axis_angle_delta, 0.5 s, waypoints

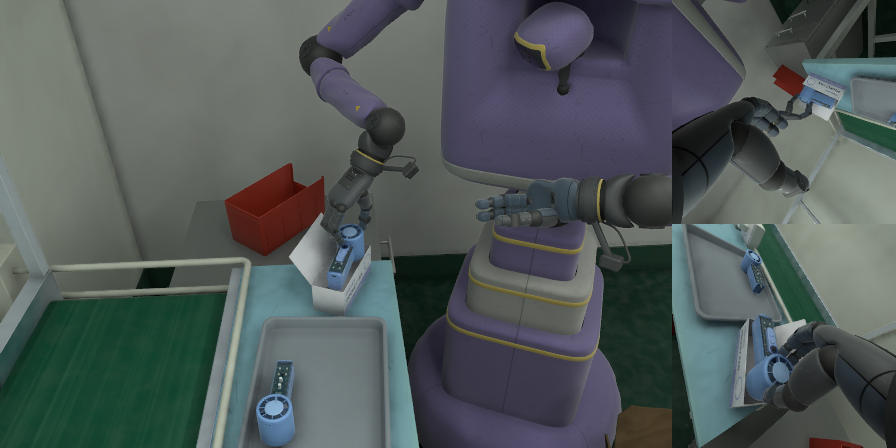R 338 -324 112, -3 -1 -100, 85 -52 -1, 44, tips 17 12 106, 26 72 107, 7 72 107. L 438 -54 271, 48 -88 -3, 81 43 39, 67, tips 16 1 105, 26 -82 106, 7 -82 106. Camera 1163 26 761, -74 -34 -58, -39 92 -4

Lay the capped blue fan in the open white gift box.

right position: 0.2 0.1 -3.5; rotation: -0.90 -0.04 0.43 2.9; gripper: 2.9; thumb: 0.3 2.9 -0.7; index: 0.0 -2.1 -0.5; middle: 0.0 -1.2 -0.2
left position: 0.0 0.0 0.0; thumb: 0.0 0.0 0.0; index: 0.0 0.1 0.0; middle: 0.0 0.0 0.0
